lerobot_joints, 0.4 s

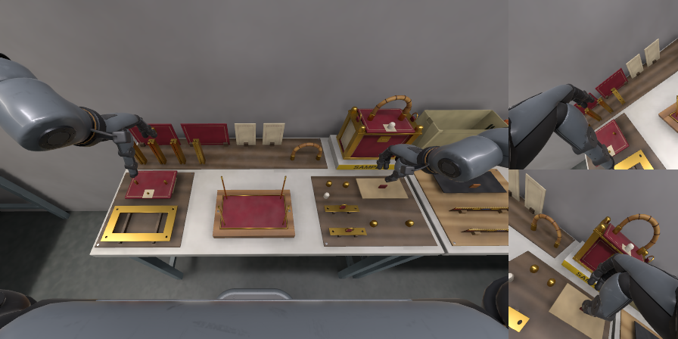R joints 56 107 -87 108 -102 20 -152, 479 -402 883, 0 0 -100, 100 0 0, 29, tips 17 24 123, 26 70 125, 6 70 125, -13 40 66. L joints 32 117 -34 132 -98 44 -132, 444 270 1022, 0 0 -100, -100 0 0, 96, tips 17 13 122, 29 -106 123, 6 -107 125, -13 -40 67. Torso joints 662. Base. Head 0 55. Camera 122 0 1406, 57 0 -82, 0 -100 0
{"right_j1.pos": 56.3, "right_j2.pos": 106.7, "right_j3.pos": -87.5, "right_j4.pos": 108.5, "right_j5.pos": -101.5, "right_j6.pos": 20.5, "right_j7.pos": -152.2, "right_grip.pos": 31, "right_thumb_x.pos": 17.1, "right_thumb_y.pos": 23.8, "right_thumb_z.pos": 123.3, "right_index_x.pos": 25.6, "right_index_y.pos": 69.8, "right_index_z.pos": 124.9, "right_middle_x.pos": 5.6, "right_middle_y.pos": 69.6, "right_middle_z.pos": 124.6, "right_ring_x.pos": -13.1, "right_ring_y.pos": 40.0, "right_ring_z.pos": 66.3, "left_j1.pos": 31.5, "left_j2.pos": 117.0, "left_j3.pos": -33.6, "left_j4.pos": 131.7, "left_j5.pos": -98.3, "left_j6.pos": 44.4, "left_j7.pos": -131.7, "left_grip.pos": 100, "left_thumb_x.pos": 16.8, "left_thumb_y.pos": 13.0, "left_thumb_z.pos": 121.8, "left_index_x.pos": 29.1, "left_index_y.pos": -106.0, "left_index_z.pos": 123.5, "left_middle_x.pos": 5.6, "left_middle_y.pos": -107.0, "left_middle_z.pos": 124.6, "left_ring_x.pos": -13.1, "left_ring_y.pos": -40.3, "left_ring_z.pos": 67.1, "t1.pos": 661.6, "forward.pos": 0.0, "left.pos": 0.0, "turn_left.pos": 0.0, "pan.pos": 0.0, "tilt.pos": 55.0}

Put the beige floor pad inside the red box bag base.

{"right_j1.pos": 54.1, "right_j2.pos": 101.0, "right_j3.pos": -94.9, "right_j4.pos": 98.9, "right_j5.pos": -95.9, "right_j6.pos": 10.5, "right_j7.pos": -160.4, "right_grip.pos": 31, "right_thumb_x.pos": 17.1, "right_thumb_y.pos": 22.9, "right_thumb_z.pos": 123.7, "right_index_x.pos": 25.7, "right_index_y.pos": 69.7, "right_index_z.pos": 124.9, "right_middle_x.pos": 5.6, "right_middle_y.pos": 69.7, "right_middle_z.pos": 124.7, "right_ring_x.pos": -13.1, "right_ring_y.pos": 40.0, "right_ring_z.pos": 66.2, "left_j1.pos": 31.5, "left_j2.pos": 117.3, "left_j3.pos": -33.7, "left_j4.pos": 131.7, "left_j5.pos": -98.1, "left_j6.pos": 44.2, "left_j7.pos": -131.8, "left_grip.pos": 100, "left_thumb_x.pos": 16.9, "left_thumb_y.pos": 12.7, "left_thumb_z.pos": 121.9, "left_index_x.pos": 29.1, "left_index_y.pos": -106.0, "left_index_z.pos": 123.5, "left_middle_x.pos": 5.6, "left_middle_y.pos": -106.9, "left_middle_z.pos": 124.6, "left_ring_x.pos": -13.0, "left_ring_y.pos": -40.3, "left_ring_z.pos": 67.0, "t1.pos": 661.4, "forward.pos": 0.2, "left.pos": 0.0, "turn_left.pos": 0.0, "pan.pos": 0.1, "tilt.pos": 55.0}
